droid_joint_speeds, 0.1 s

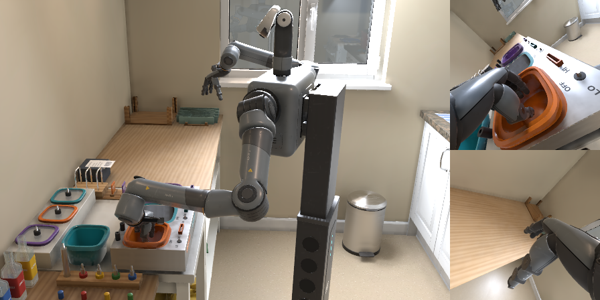R joints -10 85 23 108 -115 77 -138, 499 -446 1199, 1 0 -100, 88 -48 1, 96, tips 17 -13 122, 29 106 123, 6 107 125, -18 107 121. L joints -22 49 13 108 95 -77 -77, 366 390 933, 5 -13 -99, -33 93 -14, 32, tips 17 -23 123, 26 -71 124, 6 -71 124, -13 -40 66. Torso joints 803. Base. Camera -369 1534 1767, 35 -86 -36, -93 -38 1

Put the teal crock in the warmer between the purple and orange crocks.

[-0.02, -0.01, 0.02, 0.00, 0.00, 0.00, -0.01, 0.00, 0.000, 0.000, 0.000, 0.000, 0.000, 0.000, 0.000, 0.000, 0.000, 0.000, 0.000, 0.000, -0.09, 0.08, 0.20, 0.23, 0.10, -0.09, 0.19, 0.67, 0.000, 0.000, 0.000, 0.000, 0.000, 0.000, 0.000, 0.000, 0.000, 0.000, 0.000, 0.000, 0.001, 0.000, 0.000, 0.00]
